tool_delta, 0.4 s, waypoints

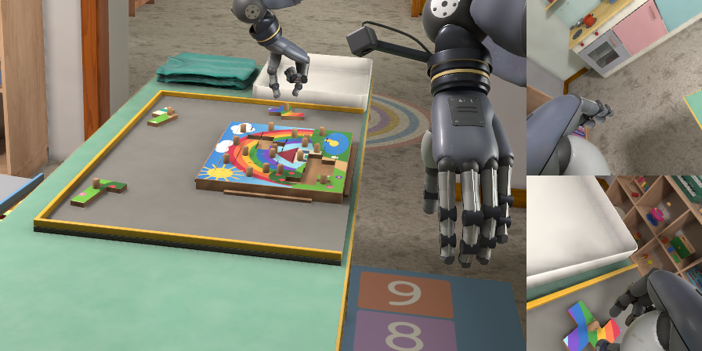R 77 529 1865, 0 100 0, 91 0 42, 17, tips 15 25 125, 15 69 125, 6 44 74, -10 40 66, -21 39 60. L 200 364 807, 0 100 0, -2 0 100, 96, tips 15 12 123, 21 -106 124, 4 -106 125, -13 -107 122, -28 -104 102. Base. Camera 595, 2 37 93, 100 -5 0

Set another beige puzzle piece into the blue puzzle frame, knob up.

R506506509500500507500t500500500i500500500m500500500r500500500l500500498 L501500500 B500500499
